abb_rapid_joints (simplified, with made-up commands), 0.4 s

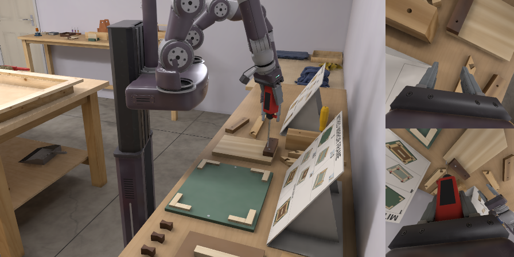R joints -15 14 17 129 -75 -9 52, 394 -62 268, 31 25 -92, -64 77 -1, 46. L joints 20 48 38 77 46 36 28, 430 221 80, 0 -45 -89, -100 1 0, 54. Torso joints 884. Base. Camera 229 -1268 659, -10 91 -39, 99 10 0
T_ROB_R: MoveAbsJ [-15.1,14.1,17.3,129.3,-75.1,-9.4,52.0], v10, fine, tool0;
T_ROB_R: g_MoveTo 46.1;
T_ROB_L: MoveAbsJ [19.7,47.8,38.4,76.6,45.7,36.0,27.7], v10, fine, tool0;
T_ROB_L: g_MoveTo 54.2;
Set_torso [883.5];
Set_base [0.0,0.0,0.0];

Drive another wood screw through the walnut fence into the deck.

T_ROB_R: MoveAbsJ [-26.8,35.4,-4.4,125.1,-100.8,-10.8,76.3], v300, fine, tool0;
T_ROB_R: g_MoveTo 36.0;
T_ROB_L: MoveAbsJ [19.7,47.7,38.5,76.6,45.7,36.0,27.5], v10, fine, tool0;
